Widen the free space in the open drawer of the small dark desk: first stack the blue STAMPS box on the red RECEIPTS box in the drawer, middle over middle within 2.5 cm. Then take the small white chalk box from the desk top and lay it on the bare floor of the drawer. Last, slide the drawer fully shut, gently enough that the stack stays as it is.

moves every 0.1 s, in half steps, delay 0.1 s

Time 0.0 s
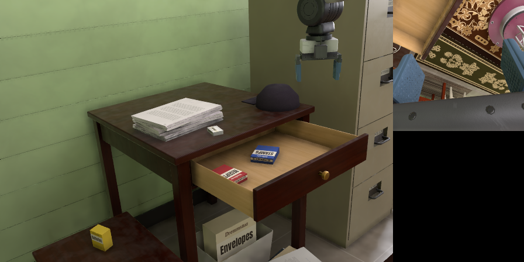C520 R582562512500600500599500485094e658423408

hold
R498512506
R495530514500504500500
R490556523500506500500
R486578532500508500500
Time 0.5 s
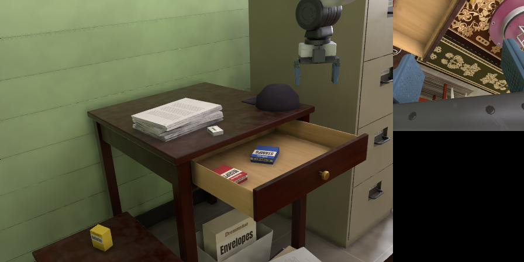C520 R581568515500600500599500483094e654425413

R484594541500510500500
R484598543500510500500
R483602545500510500500
R483602545502510501500
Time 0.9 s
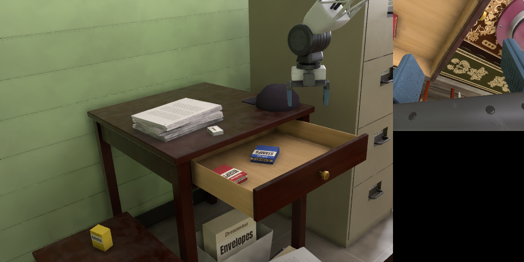C520 R577588524500600499597499476094e644433429

R483602545502510501500
R482600547502510501500
R479598550500510500500
R477592556500510500500
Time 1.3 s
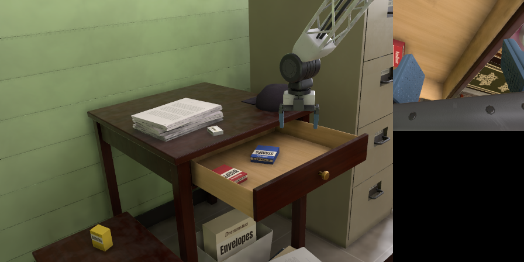C520 R573610534500600499595500468094e633445446

R475584559502510501500
R475572562502510501500
R474562563500508500500
R474554566500508500500
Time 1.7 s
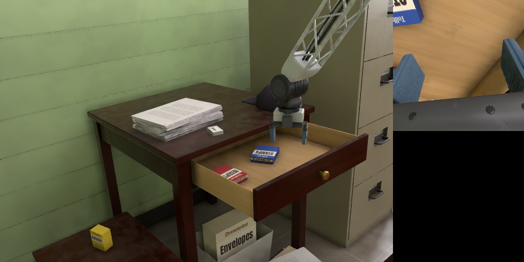C520 R568626547500600499593500462094e625458461

R479544557502508501500
R483530542
R488516526503502500500
hold
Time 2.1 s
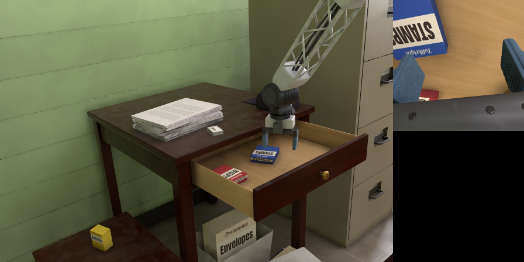C520 R564633556500600500591500459094e621466469

hold
R502500501
R507502513
R513504525
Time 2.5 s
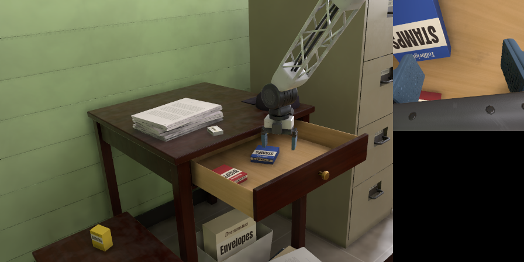C520 R565633557500600500591500458094e621466469

R515512529
R512520527
R508524516
R502526507
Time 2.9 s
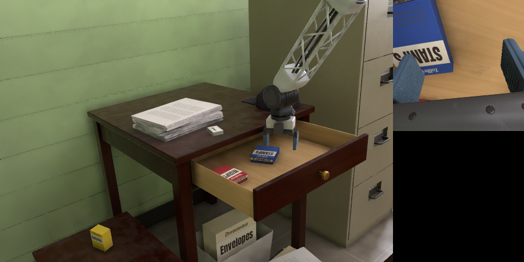C520 R567636562500600500591500458094e622470473

R502528501
R500526500
R500520500
R501514498
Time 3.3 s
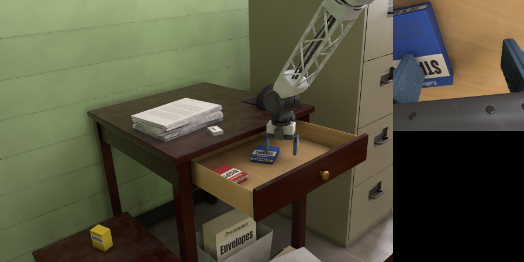C520 R568642563500600500591500458094e620473476

R511508486
R521506473
R528504464498500499500
R529504459
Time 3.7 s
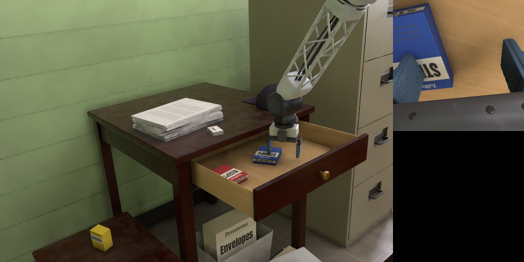C520 R571642558499600500591501458094e622471474

R530504458
R530504458
R528504464
R522502469
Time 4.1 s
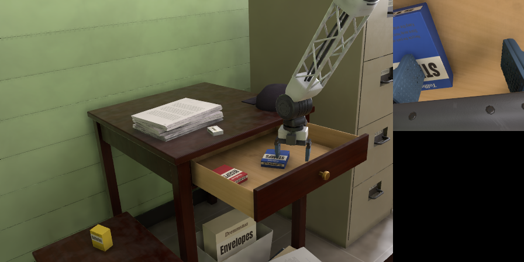C520 R577642550499600500591501458094e625467470

R512488481
R499472492
R473466492
R450470487
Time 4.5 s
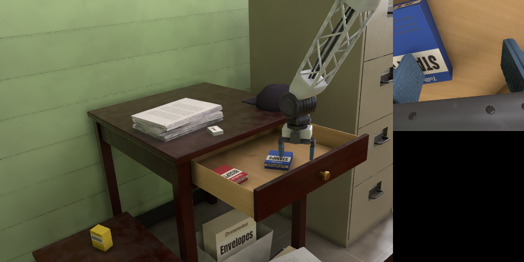C520 R576638547500600500591500458094e626463466

R434476484
R431480485
R443488486
R459490491
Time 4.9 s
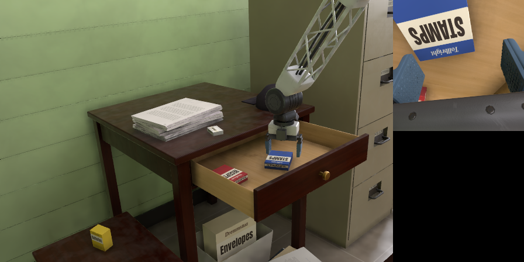C520 R563634544500600500591500458094e620463463

R480496497
hold
hold
hold
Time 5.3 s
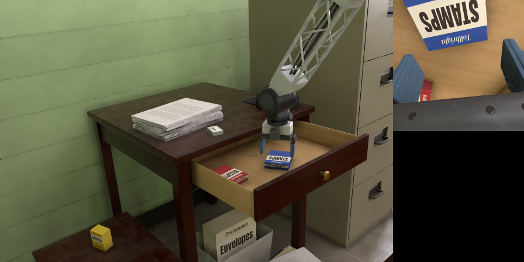C520 R560633543500600500591500458094e619463462

R504506511500498500500
R509516525500496500500
R512524534500496500500
R511526539500496500500
R508528529500496500500
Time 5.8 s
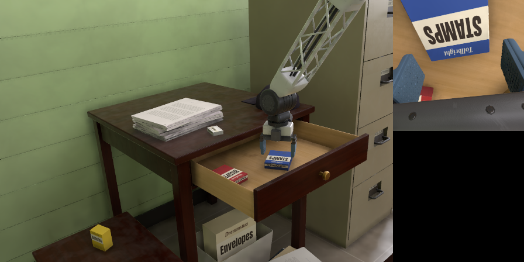C520 R562637549500600500592500461094e619467467

R506528515
R502530507
R500530503
R500528500
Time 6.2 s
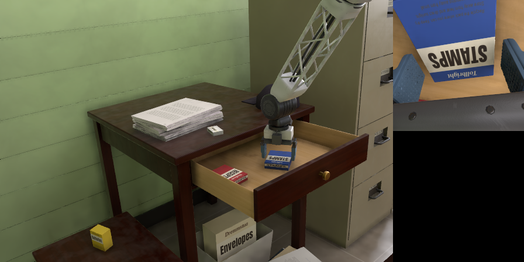C520 R563643552500600500592500462094e617472471

R500522500
R500514500
hold
hold
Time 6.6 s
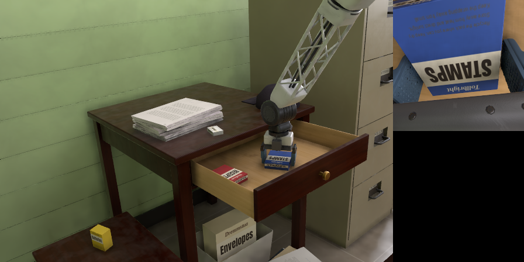C520 R563647552500600500592500462094e617473472

R500500500500500500475
hold
hold
hold
hold
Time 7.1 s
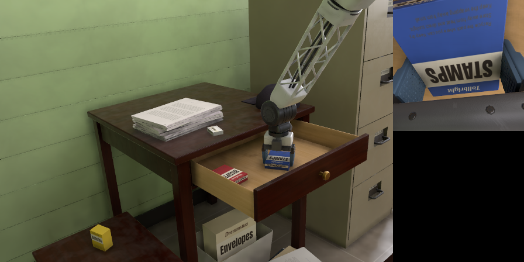C520 R563647552500600500592500462083e617473472

hold
R500494500
R500482500
R500468500
R500458500
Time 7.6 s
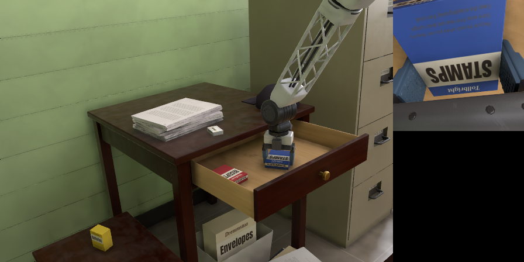C520 R563645552500600500592500462083e617471471

R500458500
R500466500
R500480500
hold
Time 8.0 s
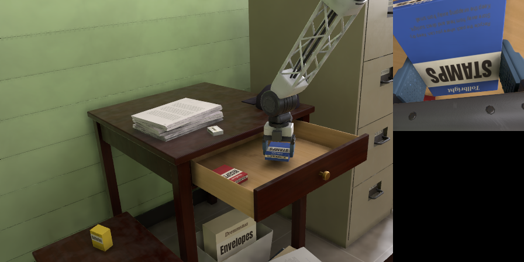C520 R563637552500600500592500462083e619467468

hold
hold
R489498494500492500500
R477498487500484500500
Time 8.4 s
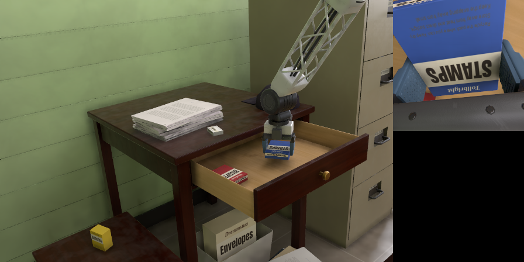C520 R562636552500600500593500464083e619467468

R462498481500476500500
R451498475500468500500
R446498471500462500500
R445498470500462500500
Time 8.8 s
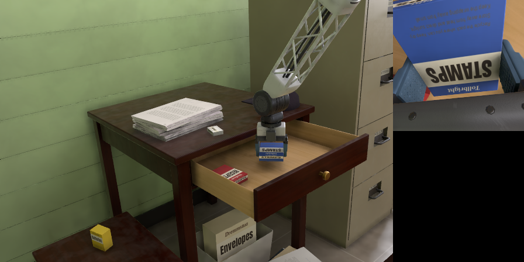C520 R553636547500600500599500486083e614468465

R444500472500462500500
R442500470500462500500
R443500469500460500500
R443500469500460503500
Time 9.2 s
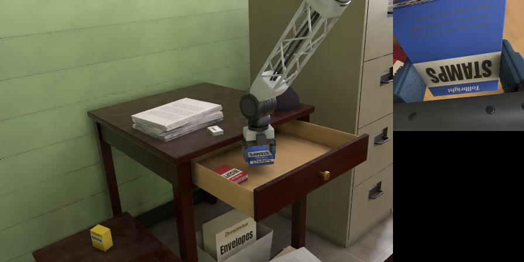C520 R541636540501600500599499514083e608469461

R444500472499462502500
R444500472500462500500
R443500469500462500500
R445502470500462500500
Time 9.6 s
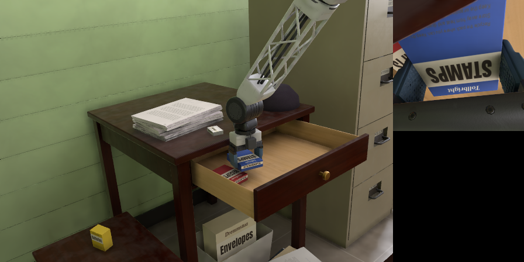C520 R529636534500600500591500542083e601471458

R446504471500464500500
R451504475500466500500
R462502481502474501500
R477500487502484501500
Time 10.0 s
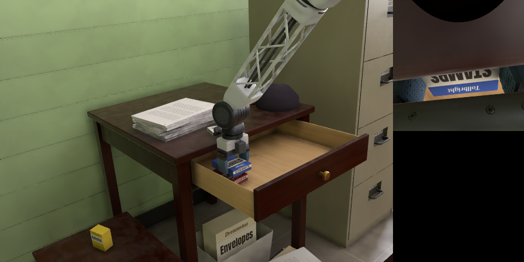C520 R518637529500600500578500562083e596473456

R488500493500492500500
hold
hold
hold
R500508500
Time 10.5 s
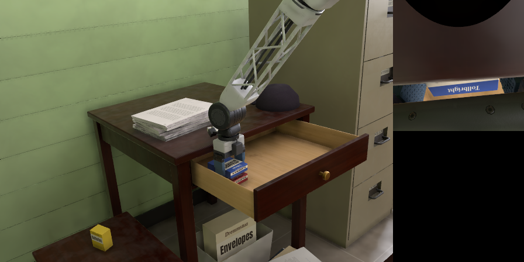C520 R517637528500600500576500565083e595473455

R500514500
R500518500
R500516500500500500511
hold
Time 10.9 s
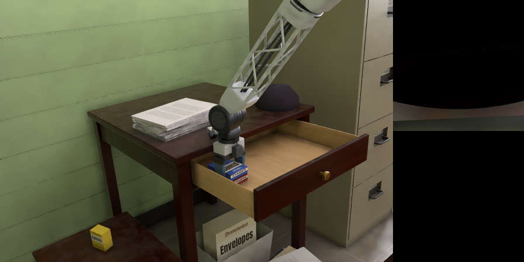C520 R517641528500600500576500565083e594475456

hold
R500502500
hold
hold
hold
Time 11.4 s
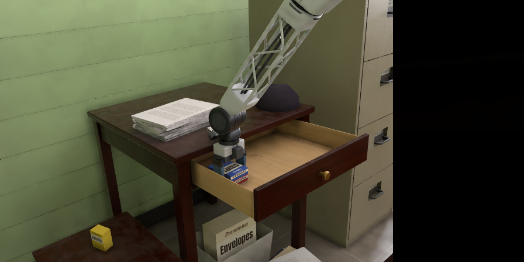C520 R517641528500600500576500565094e594475456

R500482500
R500464500500500500474
R499446504500502500500
R500440507500504500500
R497424518500510500500
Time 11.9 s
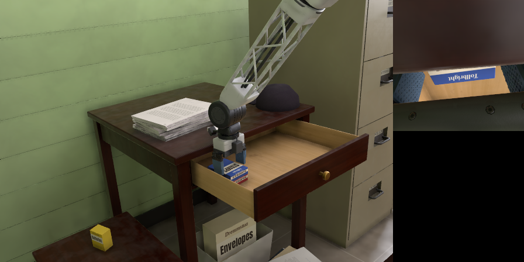C520 R517632529500600500576500564094e597470453

R495416526500516500500
R492408537500520500500
R489412547500522500500
R485426562500522500500
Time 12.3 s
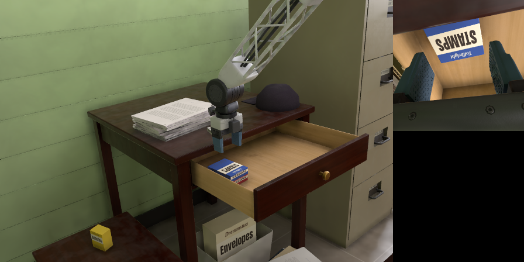C520 R515614535500600500584500555068e602463452

R483442575500522500500
R483462581500522500500
R483480578500518500500
R486492560500512500500
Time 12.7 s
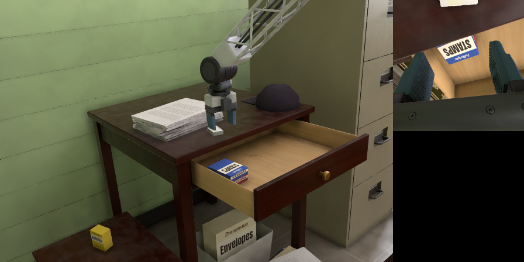C520 R512603550500600500591500541068e602467458

R491496541500508500500
R495496519
R498500506
hold
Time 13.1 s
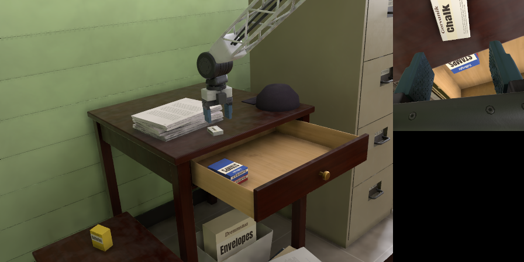C520 R510602558500600500593500536068e601469461

hold
hold
R493510515500502500500
R487522530500504500500
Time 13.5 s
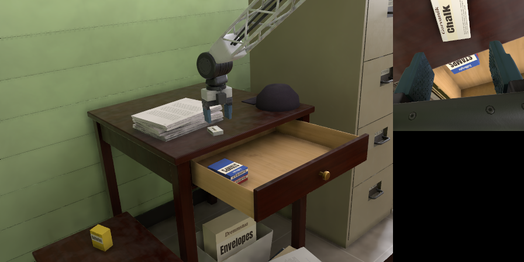C520 R510603559500600500593500536068e600470462

R487532533500504500500
R488532529
R494538518500502500500
R497536508
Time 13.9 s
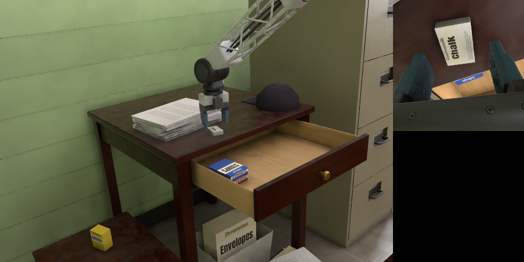C520 R507610565500600500594500534068e597477467

R499534502
R500528500
R500516500
R500506500
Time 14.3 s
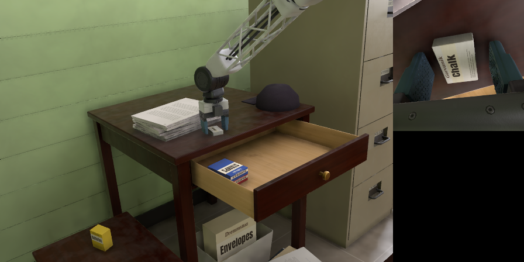C520 R507616565500600500594500533068e596480469

R500500500
R500500500500500500460
hold
hold
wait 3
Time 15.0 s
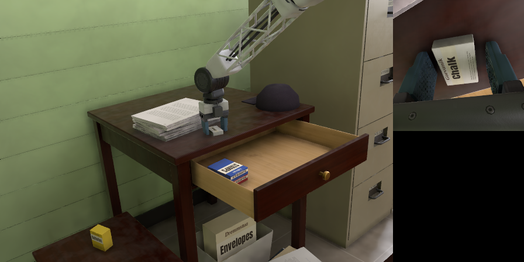C520 R507616565500600500594500533046e595480469

hold
hold
R500492500
R500476500
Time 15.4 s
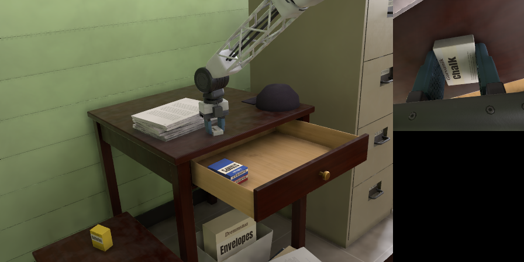C520 R507616565500600500594500533038e596480469

R500464500
R500464500
R500476500
R500490500
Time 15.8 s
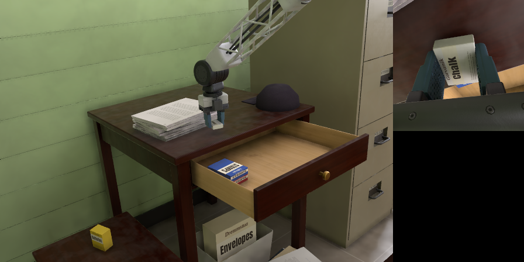C520 R507609565500600500594500533038e597476467

hold
hold
R516500489500498500500
R533500477500496500500
R554498463500492500500
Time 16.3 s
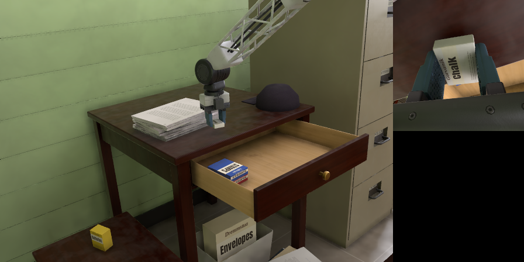C520 R511609563500600500594500535038e599474465

R569498452500488500500
R580500445500488500500
R584506441500488500500
R582516439498488499500e539452472
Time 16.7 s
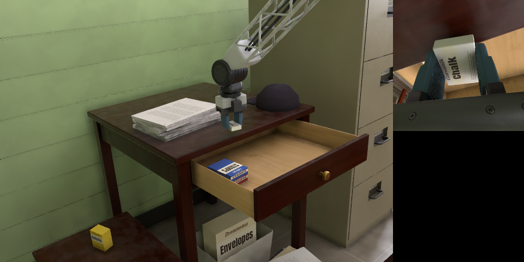C520 R527609551500600501590500543038e609463458

R580532443498486499500
R572550449498486499500
R564564456500486500500
R557578458500486500500
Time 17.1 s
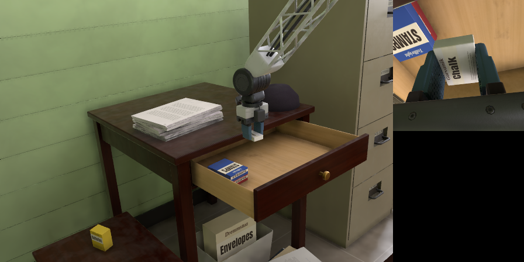C520 R542619540500600500586500552038e614459455

R551580463500488500500
R540578471500490500500
R531574479500492500500
R517566488
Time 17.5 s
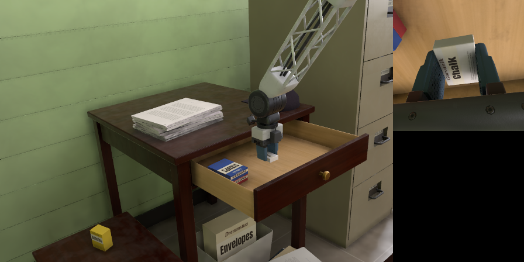C520 R551636534500600500581500558038e613463458

R506556495
R501542498
R500528500
R499520502
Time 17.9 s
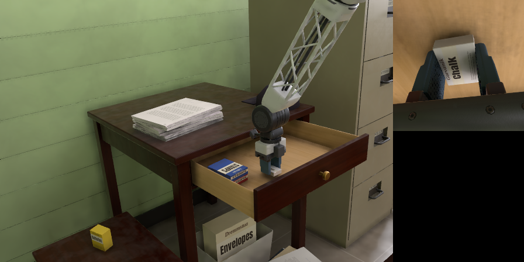C520 R552645533500600500581500559038e610469462

R500518500500500500518
hold
hold
R500502500
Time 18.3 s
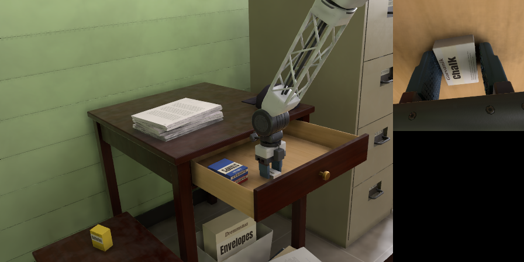C520 R552647533500600500581500559056e610470463

hold
hold
hold
R500480500
R500456500
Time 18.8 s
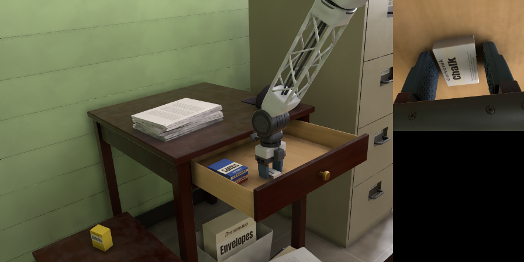C520 R552646533500600500581500559056e610469462

R505434496502500501500
R513422493
R524408486503500502500
R534404476505500504460
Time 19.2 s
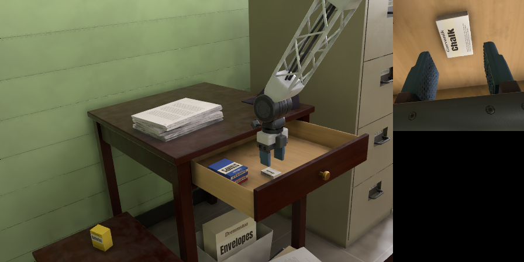C520 R555630531499600502581500559056e617458454

R552420459506500505460
R567448443506500505460
R578474431505500504500
R582490427506500502500
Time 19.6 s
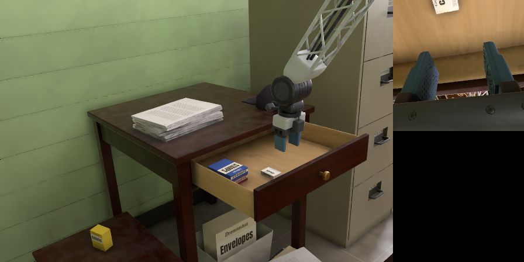C520 R568618520495600506581500559056e630445441

R583498425506500502500
R584502423505500504460
R585502426505500504466
R582508429505500504500
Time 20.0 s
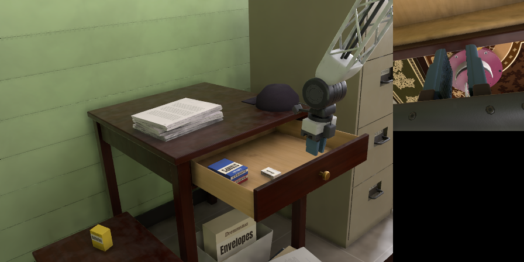C520 R586618504492599511581500559006e641438429

R570530442506500505500
R555556459506500505500
R532576482505500504500
R512582501503500502500
